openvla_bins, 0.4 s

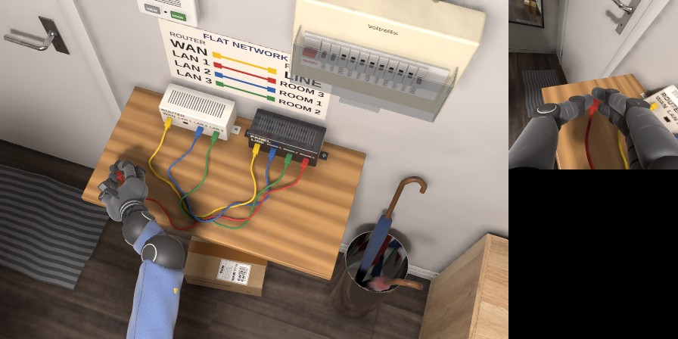R -349 14 1485, -39 -44 81, 70 -71 -5, 1, tips 0 -11 176, 15 6 176, -15 18 178. Base. Camera 1432, 0 -40 -91

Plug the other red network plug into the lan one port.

160 109 125 128 156 173 0 128 129 127 128 127 127 128 127 127 128 128 128
